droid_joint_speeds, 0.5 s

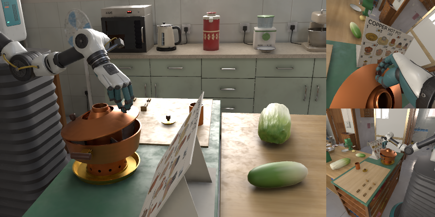R joints 44 3 68 -12 -77 28, 657 -289 224, 4 7 -100, 88 -48 0, 11, tips 15 33 124, 23 58 125, 5 59 125, -10 43 56, -22 42 51. Torso joints 444. Base. Camera 1042 -1146 567, -27 89 -36, 96 27 -4

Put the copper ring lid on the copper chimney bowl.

[0.16, -0.03, -0.40, -0.09, 0.05, 0.02, 1.00, 0.000, 0.000, 0.000, 0.000, 0.000, 0.000, 0.000, 0.000, 0.000, 0.000, 0.000, 0.000, 0.000, 0.000, 0.000, 0.000, 0.000, 0.000, 0.000]
